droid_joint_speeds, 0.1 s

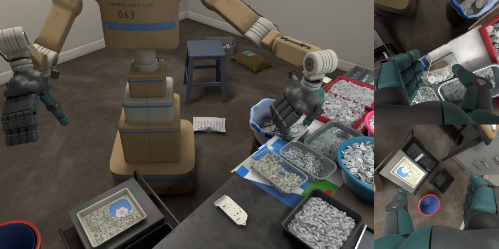R joints 36 27 100 39 -101 33, 643 -250 874, 43 22 -88, 89 -26 37, 156, tips 0 -96 181, 43 93 184, 14 93 184, -14 93 184, -43 93 184. L joints 39 51 56 43 -108 -92, 527 590 783, -14 -2 -99, -24 97 1, 79, tips 0 55 180, 43 -51 184, 14 -51 184, -14 -51 184, -43 -51 184. Torso joints 418. Camera 1357 188 1457, -78 1 -63, 1 100 0

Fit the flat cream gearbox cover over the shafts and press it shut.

[0.00, 0.00, 0.00, 0.00, 0.00, 0.00, 0.00, 0.000, 0.000, 0.000, 0.000, 0.000, 0.000, 0.000, 0.000, 0.000, 0.000, 0.000, 0.000, 0.000, 0.000, 0.000, -0.06, 0.07, 0.29, 0.06, -0.09, 0.15, 0.59, 0.000, 0.000, 0.000, 0.000, 0.000, 0.000, 0.000, 0.000, 0.000, 0.000, 0.000, 0.000, 0.000, 0.000, 0.000, 0.000]
